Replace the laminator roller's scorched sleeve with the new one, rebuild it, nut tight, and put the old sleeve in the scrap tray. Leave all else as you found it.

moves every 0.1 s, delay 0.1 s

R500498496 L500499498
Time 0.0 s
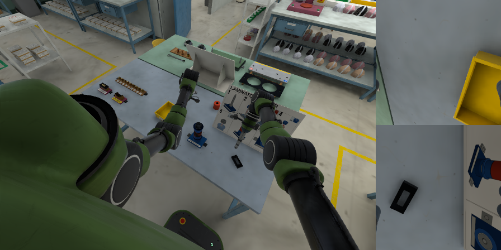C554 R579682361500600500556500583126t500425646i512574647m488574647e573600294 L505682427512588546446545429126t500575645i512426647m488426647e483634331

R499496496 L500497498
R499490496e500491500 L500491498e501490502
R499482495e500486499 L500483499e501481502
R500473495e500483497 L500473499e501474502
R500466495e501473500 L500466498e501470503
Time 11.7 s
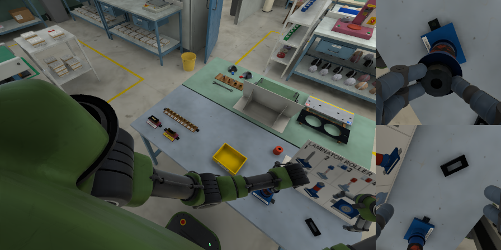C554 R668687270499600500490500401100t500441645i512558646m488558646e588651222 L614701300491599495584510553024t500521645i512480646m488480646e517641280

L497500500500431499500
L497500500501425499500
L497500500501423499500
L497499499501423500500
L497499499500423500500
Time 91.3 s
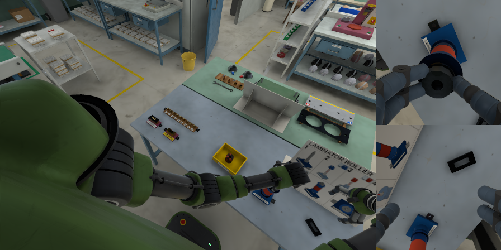C554 R666687276500600500493500400086t500448646i512551647m488551647e588651223 L614700300490600497593510536025t500522645i512481646m488480646e517641280

L499498499500451499500t500503500i500498500m500498500
L499498499500435499500t500503500i500496500m500497500
L499499501501427499500m500497500
L499498501502425499500t500501500i500497500
L498498501502424499500
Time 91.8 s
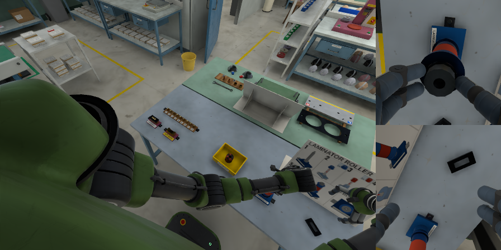C554 R666687276500600500493500400086t500448646i512551647m488551647e588651224 L613700300495599490545511588034t500527645i512477646m488476646e523637278

L498498501501424499500
L498498501500424500500
L498498501499424499500
L497498501499425499500
L496498500499425499500
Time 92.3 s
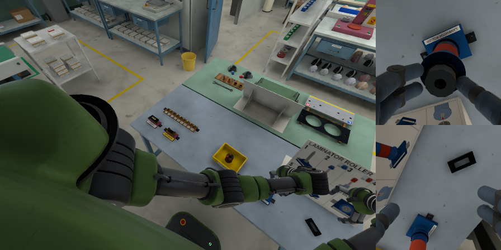C554 R666687276500600500493500400086t500448646i512551647m488551647e587651224 L614700299509599491437512577035t500528645i512476646m488476646e535625280

L496498500499425499500
L496498499499424499500t500499499
L496498499499424499500
L497498499499424500500
L497498499499425501500
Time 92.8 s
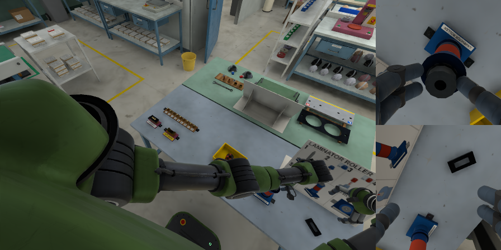C554 R666687276500600500493500400086t500448646i512551647m488551647e588651224 L614700299515599502401515494035t500528645i512476646m488476646e540618285

L498498499499425501500
L498498499498424501500
L498499499498424501500
L497499500497424501500
L498499499496424500500
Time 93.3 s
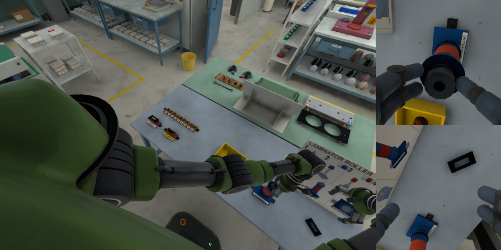C554 R666687276500600500493500400086t500448646i512551647m488551647e587651223 L614699300504599513465514407035t500527645i512476646m488476646e535624289

L498499499496424499500t500500501i500498500m500499500
L498499499497425498500m500498500
L498499499499425498500i500498500
L498499499499425499500m500498501
L499499499499424499500
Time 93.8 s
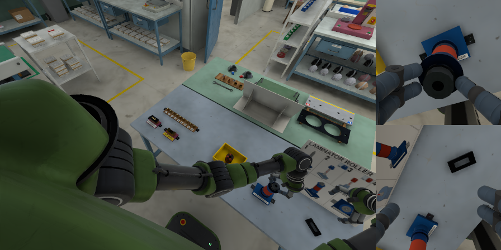C554 R666687276500600500493500400086t500448646i512551647m488551647e588651223 L614699300494599510555511417037t500528645i512474647m488474646e522636286

L499499499500424498500
L500499499500428498500t500501500
L500499499501448497500
hold
hold
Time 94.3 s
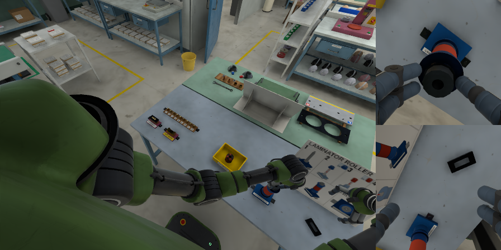C554 R666687276500600500493500400086t500448646i512551647m488551647e588651224 L614699300490600501599510497038t500528646i512473647m488473647e517642282

L499499500500496500500
hold
hold
hold
L497500500500502500500t500492500i500505500m500505500
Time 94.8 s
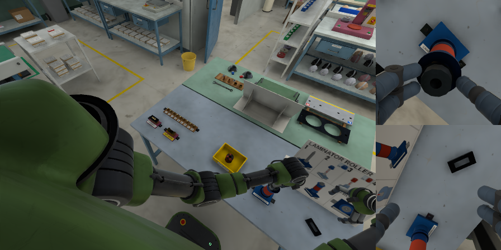C554 R666687276500600500493500400086t500448646i512551647m488551647e588651224 L614699300490600500600510501038t500528646i512473647m488473647e517641282

L497500500500504500500t500490500
L497500500500506500500t500495500i500505500m500506500
L498499500500509500500t500500499i500505500m500506500
L497499499500513500500t500498500i500501500m500501500
L498499499500520500500t500488496i500506498m500506498
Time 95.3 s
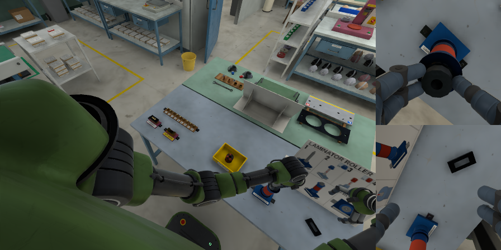C554 R666687276500600500493500400086t500448646i512551647m488551647e588651224 L614700300490599501599510492028t500524646i512478647m488479647e517641282

L498500499500537500500t500479493i500512496m500512496
L497500499500556500500t500479491i500513495m500513495
L497499499500570500500t500478491i500514495m500514495
L497499500499577500500t500477491i500515495m500515495
L497499500499579500500t500477490i500516494m500516494
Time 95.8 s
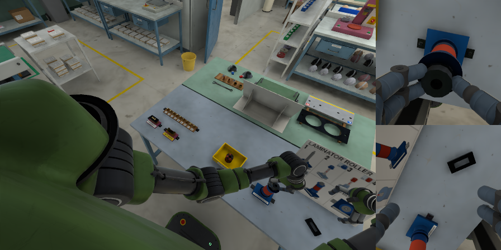C554 R666687276500600500493500400086t500448646i512551647m488551647e587651224 L613700300494599509560511421025t500521645i512479646m488480646e521638286

L497499500499579500500
L497499501500580501500
L497499501501580501500
L497498501502580501500
L497498501502580500500t500476490i500517494m500517494
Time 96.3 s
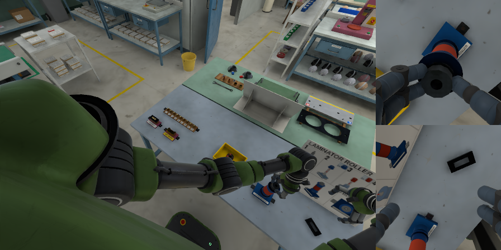C554 R666687276500600500493500400086t500448646i512551647m488551647e588651224 L613700300505599512467513407024t500521645i512480646m488480646e534625289

L498498502501580500500
L498498502501580500500
L499498502501580500500
L499498502501580500500
L500498502501580501500
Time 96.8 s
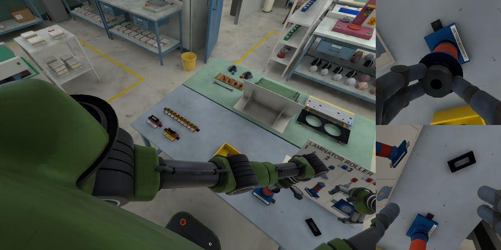C554 R666687276500600500493500400086t500448646i512551647m488551647e588651224 L613700300514599499401514498024t500521645i512479646m488480646e541617286

L500498501502580502500
L500498501503580502500
L501498500503580502500
L500498500503580501500
L500498499504580501500
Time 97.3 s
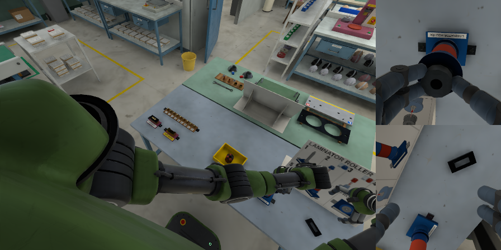C554 R666687276500600500493500400086t500448646i512551647m488551647e588651223 L613700300506599489444512582024t500521645i512479646m488480646e535625280

L500498499503580500500
L500498498503580499500
L499498498502580499500
L499498498501580499500
L498499498501580499500
